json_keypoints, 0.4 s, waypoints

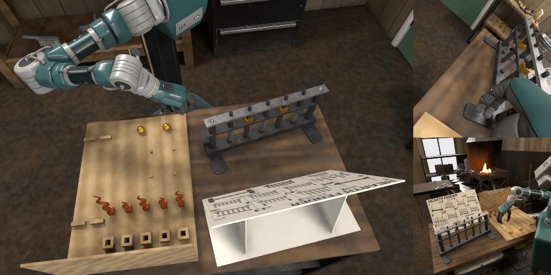R 340 -267 132, 0 1 -100, 60 80 1, 40, tips 15 19 124, 23 74 125, 7 74 125, -10 41 66, -21 39 60. Base. Camera 799 -569 823, -39 36 -85, 72 70 -4
{"arm": {"points": [339.4, -268.5, 252.3, 321.7, -291.4, 132.0, 358.0, -243.3, 132.6], "thumb": [14.9, 19.1, 124.1], "index": [23.3, 74.4, 125.4], "middle": [6.7, 74.2, 124.9], "ring": [-9.8, 40.6, 66.5], "little": [-21.0, 38.7, 59.9]}, "base": [0.0, 0.0, 0.000]}

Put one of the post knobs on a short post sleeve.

{"arm": {"points": [301.3, -298.2, 187.5, 291.2, -326.3, 67.5, 310.6, -269.4, 67.6], "thumb": [15.0, 19.4, 124.0], "index": [23.2, 74.0, 125.4], "middle": [6.7, 74.3, 124.9], "ring": [-9.8, 40.6, 65.9], "little": [-20.8, 38.6, 59.9]}}
